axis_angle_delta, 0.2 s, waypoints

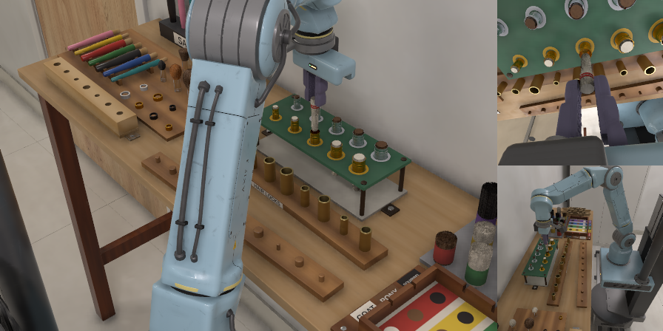R 489 249 165, 0 0 -100, -1 -100 0, 13. Base. Camera -193 -477 765, 48 64 -60, 78 -63 -5

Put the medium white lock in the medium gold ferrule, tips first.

position: 0.0 0.0 -2.0; rotation: -0.56 -0.47 0.68 0.1; gripper: 1.0
base: 0.0 0.0 0.0
